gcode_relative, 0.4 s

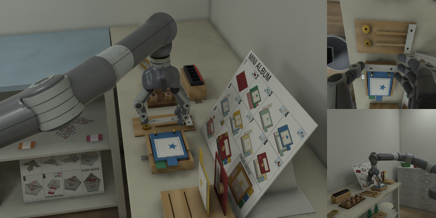R 642 334 81, 2 0 -100, 99 15 2, 91, tips 0 -59 176, 30 51 178, 0 56 178, -30 50 178. Base. Camera 662 -726 746, -1 86 -52, 100 0 -3

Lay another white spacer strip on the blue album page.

G91 G1 X0.5 Y-6.5 Z-0.2 A0.0 B0.0 C0.0 S75.8
M100 (index) 0.0 -1.4 0.0
M100 (middle) 0.0 1.3 0.0
